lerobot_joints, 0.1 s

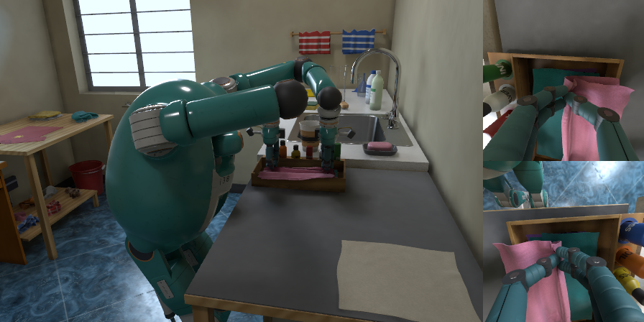R joints 120 9 -81 103 95 -71 26, 237 191 58, -1 14 -99, -5 99 14, 0, tips 0 -13 143, 12 -3 145, -12 -1 143. L joints 104 68 -84 117 -86 87 -16, 423 207 61, 0 15 -99, 5 -99 -15, 0, tips 0 10 145, 12 -1 146, -12 -3 146. Torso joints 452. Base. Camera 516 -1000 524, -29 89 -35, 95 30 -4
{"right_j1.pos": 120.1, "right_j2.pos": 9.0, "right_j3.pos": -80.9, "right_j4.pos": 102.6, "right_j5.pos": 95.3, "right_j6.pos": -70.9, "right_j7.pos": 25.7, "right_grip.pos": 0, "right_thumb_x.pos": 0.0, "right_thumb_y.pos": -13.3, "right_thumb_z.pos": 143.1, "right_index_x.pos": 11.5, "right_index_y.pos": -3.2, "right_index_z.pos": 144.9, "right_middle_x.pos": -11.5, "right_middle_y.pos": -1.3, "right_middle_z.pos": 143.0, "left_j1.pos": 104.1, "left_j2.pos": 68.1, "left_j3.pos": -84.1, "left_j4.pos": 117.4, "left_j5.pos": -85.5, "left_j6.pos": 87.2, "left_j7.pos": -15.6, "left_grip.pos": 0, "left_thumb_x.pos": 0.0, "left_thumb_y.pos": 10.1, "left_thumb_z.pos": 144.7, "left_index_x.pos": 11.5, "left_index_y.pos": -1.5, "left_index_z.pos": 145.6, "left_middle_x.pos": -11.5, "left_middle_y.pos": -2.6, "left_middle_z.pos": 146.0, "t1.pos": 452.5, "forward.pos": 0.0, "left.pos": 0.0, "turn_left.pos": 0.0}

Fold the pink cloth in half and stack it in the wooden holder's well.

{"right_j1.pos": 119.5, "right_j2.pos": 8.4, "right_j3.pos": -81.0, "right_j4.pos": 102.5, "right_j5.pos": 93.3, "right_j6.pos": -69.2, "right_j7.pos": 26.1, "right_grip.pos": 0, "right_thumb_x.pos": 0.0, "right_thumb_y.pos": 1.4, "right_thumb_z.pos": 136.2, "right_index_x.pos": 11.5, "right_index_y.pos": -16.1, "right_index_z.pos": 137.7, "right_middle_x.pos": -11.5, "right_middle_y.pos": -9.5, "right_middle_z.pos": 138.5, "left_j1.pos": 104.1, "left_j2.pos": 68.4, "left_j3.pos": -84.8, "left_j4.pos": 117.6, "left_j5.pos": -86.3, "left_j6.pos": 88.5, "left_j7.pos": -15.9, "left_grip.pos": 0, "left_thumb_x.pos": 0.0, "left_thumb_y.pos": -9.1, "left_thumb_z.pos": 134.3, "left_index_x.pos": 11.5, "left_index_y.pos": 13.1, "left_index_z.pos": 137.6, "left_middle_x.pos": -11.5, "left_middle_y.pos": 12.4, "left_middle_z.pos": 138.2, "t1.pos": 452.3, "forward.pos": 0.0, "left.pos": -0.1, "turn_left.pos": 0.0}
